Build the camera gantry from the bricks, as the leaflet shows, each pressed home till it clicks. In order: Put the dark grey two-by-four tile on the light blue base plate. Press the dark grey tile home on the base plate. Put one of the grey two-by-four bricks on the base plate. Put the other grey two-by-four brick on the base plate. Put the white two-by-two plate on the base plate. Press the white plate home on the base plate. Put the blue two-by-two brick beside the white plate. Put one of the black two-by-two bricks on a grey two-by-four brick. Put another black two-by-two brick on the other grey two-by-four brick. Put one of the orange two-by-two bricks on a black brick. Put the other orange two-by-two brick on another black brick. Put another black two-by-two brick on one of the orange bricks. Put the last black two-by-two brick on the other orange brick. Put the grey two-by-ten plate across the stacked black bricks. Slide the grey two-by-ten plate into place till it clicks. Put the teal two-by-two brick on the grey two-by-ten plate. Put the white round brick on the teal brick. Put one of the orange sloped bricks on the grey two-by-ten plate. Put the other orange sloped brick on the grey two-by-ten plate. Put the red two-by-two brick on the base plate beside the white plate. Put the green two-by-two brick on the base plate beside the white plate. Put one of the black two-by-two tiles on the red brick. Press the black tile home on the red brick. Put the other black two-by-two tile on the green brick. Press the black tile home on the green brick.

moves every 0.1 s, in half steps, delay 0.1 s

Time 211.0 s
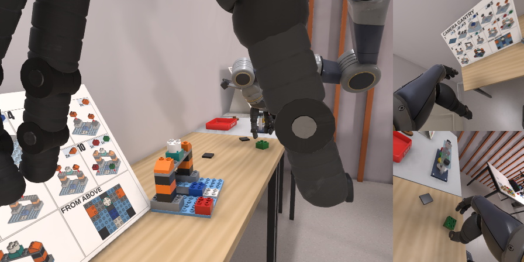C514 R550558465500600500577500564055t515512624i524582625m506582625r490540566l478539559e605509430 L494507276500600500598500480096t515512623i521394624m504394625r487393622l472396602e553522282

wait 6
R501498497
hold
hold
hold
R502516499t500505500i499495500m500496500e501498502
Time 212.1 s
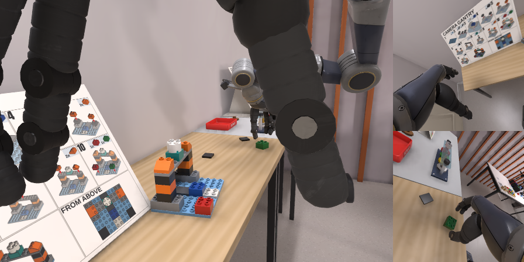C514 R550559465500600500577500564055t515512624i524582625m506582625r490540566l478539559e605509430 L494507276500600500598500480096t515512623i521394624m504394625r487393622l472396602e553522282

R504532498
R504536498t500505500i500495500m500495500
R502532499t500504500i500495500m500496500
R502518499t500504500m500496500
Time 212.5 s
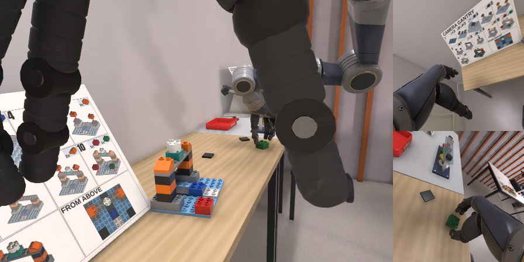C514 R550564464500600500577500564046t515516624i523577625m506578625r490540566l478539559e605509429 L494507276500600500598500480096t515512623i521394624m504394625r487393622l472396602e553522282

R501504497498500501500t500504500i500496500m500496500
Rt500504500i500496500m500496500
Rt500504500i500496500m500496500
Rt500504500i500496500m500496500
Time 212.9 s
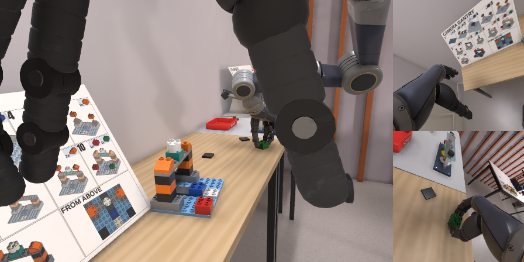C514 R550567464500600499577501564036t515521624i524572625m506572625r490540566l478539559e604510428 L494507276500600500598500480096t515512623i521394624m504394625r487393622l472396602e553522282

Rt500504500i500496500m500496500
R502500499t500504500i500496500m500496500
R502496499t500499500i500501500m500499500
R502478499t501513497i499495499m500495499r500500499l501500499
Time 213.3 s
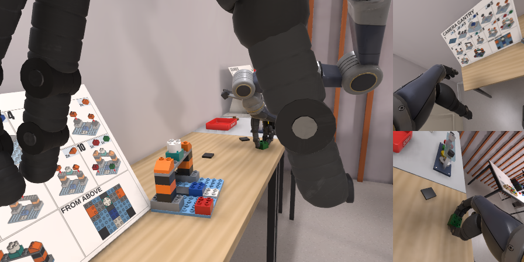C514 R550567464500600499577501564029t515524625i524568625m506568625r490540566l478539559e604510428 L494507276500600500598500480096t515512623i521394624m504394625r487393622l472396602e553522282

R500456496500498500500t502526492i499489497m500490496r500500497l501500498
R493446485500486500500t504535486i498483494m499485493l501500497e507488516
R486450473500476500500t503533487m499484493r500500497e508486518
R481468467500470500500t503533487i498482494m499483493r500500497l500500498e508488512
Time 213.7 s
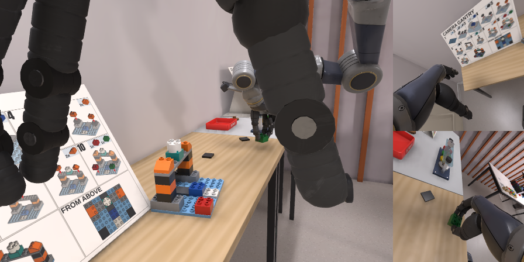C514 R549559463500600499574501568026t515527624i524567625m506568625r490540564l479539557e605508430 L494507276500600500598500480096t515512623i521394624m504394625r487393622l472396602e553522282

R476486462500464500500r500500497l500500498e507490510
R475494463500464500500r500500497l500501498e505482522
R475498463500464500500e500474535
R476500462500464500500r500501497l500501498e497468541
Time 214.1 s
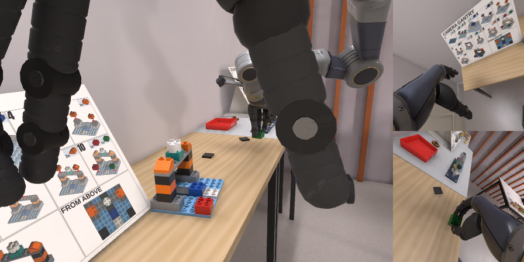C514 R544554455500600500554500584025t515527624i524567625m506567625r490540560l479540554e607505434 L494507276500600500598500480096t515512623i521394624m504394625r487393622l472396602e553522282

R478500462500464500500e492468541
R476500462501464502500e490474531
R476500462499466503500r499501498l500501498e491484519
R476500462498466501500
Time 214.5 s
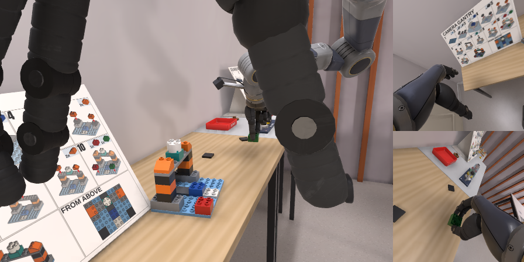C514 R538555447500600500529500596025t515527624i524567625m506567625r490541558l479541553e605499442 L494507276500600500598500480096t515512623i521394624m504394625r487393622l472396602e553522282

R476500462500464500500
R476500462500464500500t504533486r500502499
R476498462500464500500
R476500462500464500500
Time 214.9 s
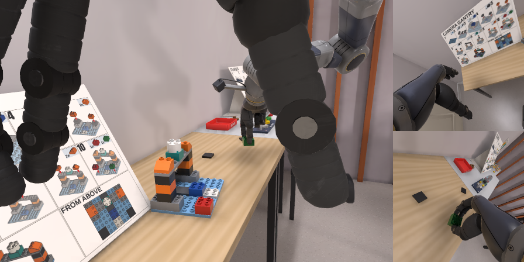C514 R533555439500600500502500600025t515527624i524567625m506567625r490542556l478542551e603496445 L494507276500600500598500480096t515512623i521394624m504394625r487393622l472396602e553522282

R477500464500464500500
R477500464499464503500
R476500462499466503500
R476498462500466500500
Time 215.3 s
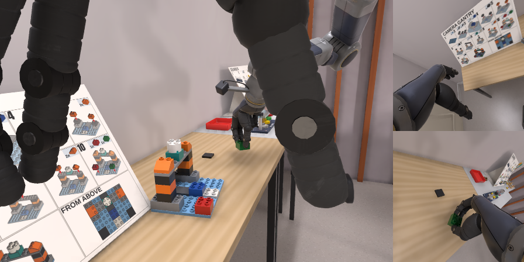C514 R527555431500600500474500597025t515527624i524567625m506567625r490543556l478542551e599494448 L494507276500600500598500480096t515512623i521394624m504394625r487393622l472396602e553522282

R476498462500464500500e483494506
R476500462500464500500e484494507
R478500462500464500500e478490510
R477500464501464502500e475486513
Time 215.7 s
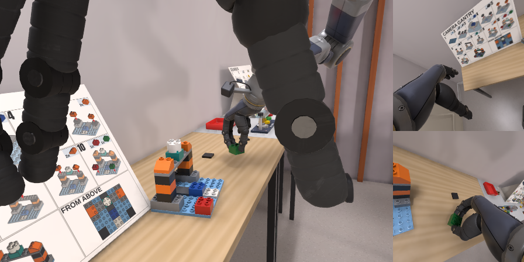C514 R521555423500600500449500586025t515527624i524567625m506567625r490543556l478542551e594493450 L494507276500600500598500480096t515512623i521394624m504394625r487393622l472396602e553522282

R477500464499464503500
R476500462498464501500
R476500462500466500500
R476500462500466500500
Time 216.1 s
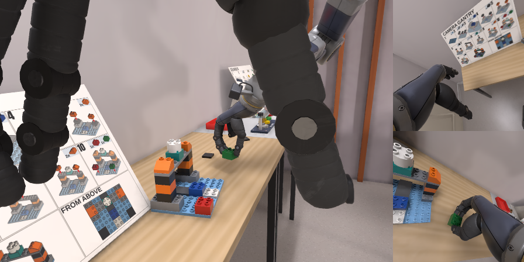C514 R516555414500600500427500569025t515527624i524567625m506567625r490543556l478542551e589490453 L494507276500600500598500480096t515512623i521394624m504394625r487393622l472396602e553522282

R476500462500464500500
R477500464501464502500
R477502464499466503500
R478508466498468501500
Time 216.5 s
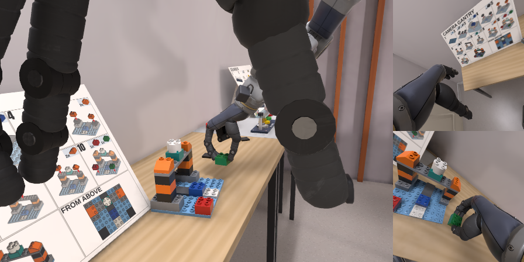C514 R510556405500600500410500544025t515527624i524567625m506567625r490543556l478542551e581487455 L494507276500600500598500480096t515512623i521394624m504394625r487393622l472396602e553522282

R482516469500470500500e467488504
R488522479500480500500
R495524489500490500500
R499516494t505533487i497482494
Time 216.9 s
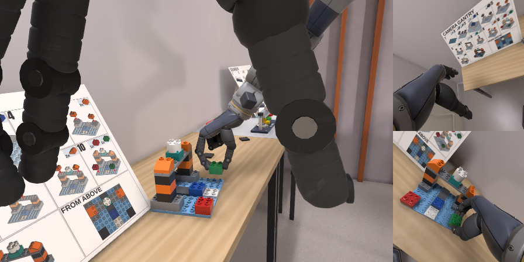C514 R506559400500600500404500527025t515527624i524567625m506567625r490543556l478542551e576485455 L494507276500600500598500480096t515512623i521394624m504394625r487393622l472396602e553522282

R502508499
hold
hold
R502500499
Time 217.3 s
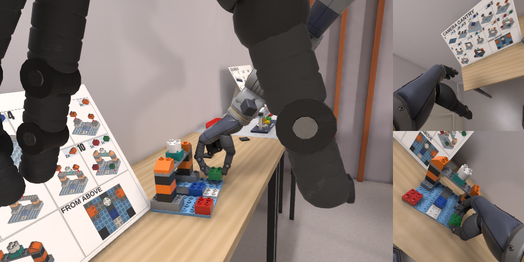C514 R506562400500600500403500525025t516527624i523567625m506567625r490543556l478542551e576486454 L494507276500600500598500480096t515512623i521394624m504394625r487393622l472396602e553522282

hold
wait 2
R502504499
R503510501500498500500
R501510502
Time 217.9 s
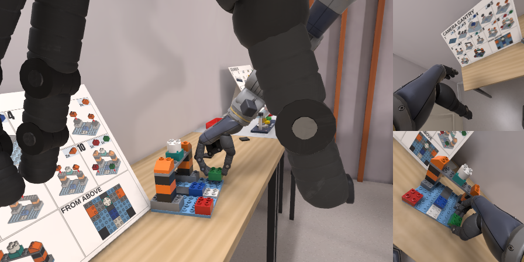C514 R506562400500600500403500525025t516527624i523567625m506567625r490543556l478542551e576487454 L494507276500600500598500480096t515512623i521394624m504394625r487393622l472396602e553522282

R498508501
R503504501
R507502501t503533487
R508502499
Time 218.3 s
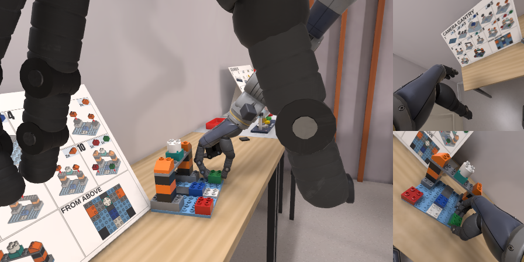C514 R506564400500600500403500525025t516527624i523567625m506567625r490543556l478542551e576487454 L494507276500600500598500480096t515512623i521394624m504394625r487393622l472396602e553522282

R506502495
R501502493
R499502492
R497502497
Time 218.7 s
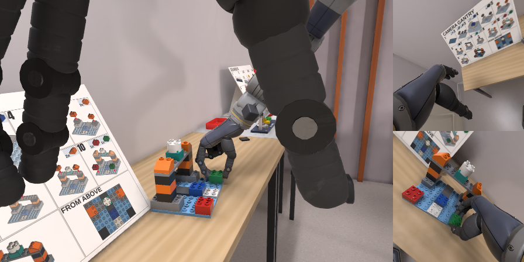C514 R506564400500600500403500525025t516527624i523567625m506567625r490543556l478542551e576487454 L494507276500600500598500480096t515512623i521394624m504394625r487393622l472396602e553522282

R497502503
R500502504
R503504503
R505512502
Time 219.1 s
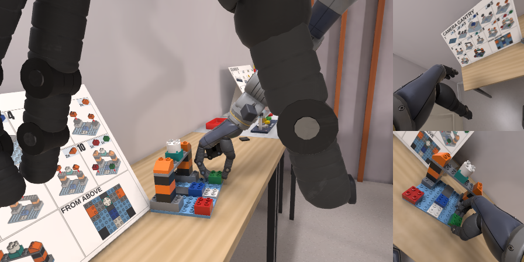C514 R506564399500600500403500525025t516527624i523567625m506567625r490543556l478542551e576487453 L494507276500600500598500480096t515512623i521394624m504394625r487393622l472396602e553522282

R504520500
R504518500
hold
R503514501
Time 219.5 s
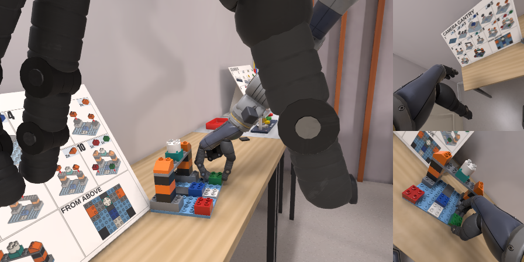C514 R506565399499600500403499524025t516527624i523567625m506567624r490543556l478542551e577488453 L494507276500600500598500480096t515512623i521394624m504394625r487393622l472396602e553522282

hold
Rt502526491i499487497m500488496
R504506500t501509498i500496499m500496499
R504498500t500499500i500501500m500501500
R503498501t500498500i500502500m500502500e497494503
R503494501t500497500i500503500m500502500e495492504
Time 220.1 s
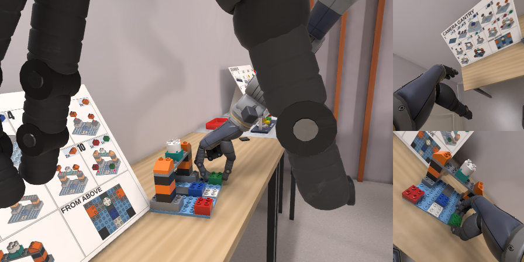C514 R506565400500600500403500525028t516525624i524568625m506568625r490543556l478542551e576488453 L494507276500600500598500480096t515512623i521394624m504394625r487393622l472396602e553522282

R504476500t500497500i500504500m500504500e497488508
R506458495t499492500i500507500m500507500r500498504l500498504e500484509
R521452484t499494500i500505500m500505500l500499503e505488506
R538460472t500497500i500502500r500498507l501498506e508496503
